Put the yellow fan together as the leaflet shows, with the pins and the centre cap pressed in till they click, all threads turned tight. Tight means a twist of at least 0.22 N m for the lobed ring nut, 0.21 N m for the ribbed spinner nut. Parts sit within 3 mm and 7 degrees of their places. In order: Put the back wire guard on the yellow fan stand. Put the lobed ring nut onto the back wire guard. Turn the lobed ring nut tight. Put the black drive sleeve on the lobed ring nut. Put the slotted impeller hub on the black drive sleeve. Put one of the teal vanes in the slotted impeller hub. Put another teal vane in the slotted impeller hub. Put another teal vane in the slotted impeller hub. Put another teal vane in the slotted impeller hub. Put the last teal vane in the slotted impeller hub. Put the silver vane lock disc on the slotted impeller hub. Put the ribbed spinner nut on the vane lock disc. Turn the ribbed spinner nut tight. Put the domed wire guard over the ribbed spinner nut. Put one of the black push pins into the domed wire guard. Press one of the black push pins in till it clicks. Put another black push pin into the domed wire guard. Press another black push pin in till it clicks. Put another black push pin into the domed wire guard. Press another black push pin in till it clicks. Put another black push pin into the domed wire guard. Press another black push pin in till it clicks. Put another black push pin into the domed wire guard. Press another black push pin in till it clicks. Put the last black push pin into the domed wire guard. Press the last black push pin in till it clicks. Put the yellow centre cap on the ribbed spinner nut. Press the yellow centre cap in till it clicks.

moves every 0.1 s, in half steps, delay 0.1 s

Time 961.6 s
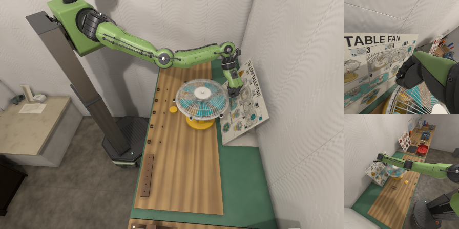C552 R566671414494600503542505409002t515537624i524554626m506556625r490543556e483627433

hold
R498510500
R498512500
R498514502
R498516502
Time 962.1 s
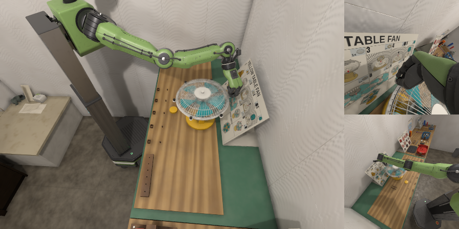C552 R566671414495600503542505409002t515537624i524554626m506555625r490543556e483627433

R498516502500500502500
hold
R500516502
hold
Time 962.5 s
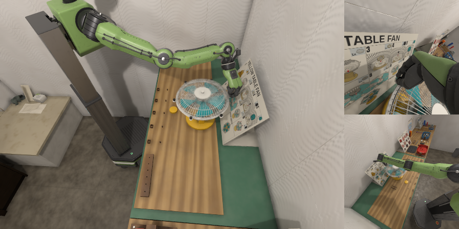C552 R566671414495600503542505409002t515537624i524554626m506556625r490543556e483627433

hold
R500512502
R500508500
R500506500
